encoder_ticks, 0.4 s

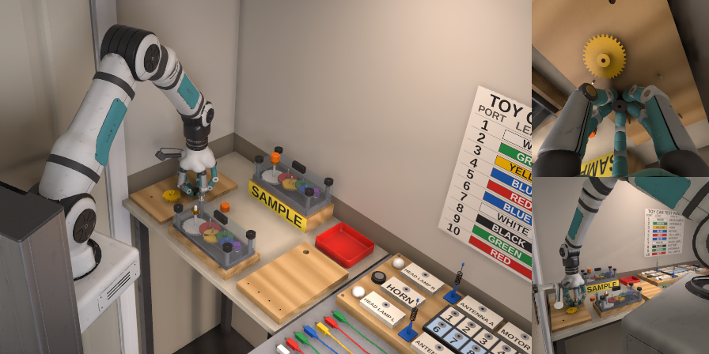R joints -4 44 96 0 40 23, 626 44 827, 0 0 -100, 95 -32 0, 23, tips 0 -21 146, 19 -6 146, 11 15 146, -12 16 145, -20 -7 146. Torso joints 667. Base. Camera -640 -737 1928, 75 34 -58, 45 -89 7
1999,2546,3136,2050,2508,2309,23,0,-21,146,19,-6,146,11,15,146,-12,16,145,-20,-7,146,667,0,0,2048

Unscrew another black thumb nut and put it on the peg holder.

1999,2543,3137,2050,2511,2309,26,0,-21,146,21,-7,146,12,16,146,-12,17,145,-21,-7,146,667,0,0,2048
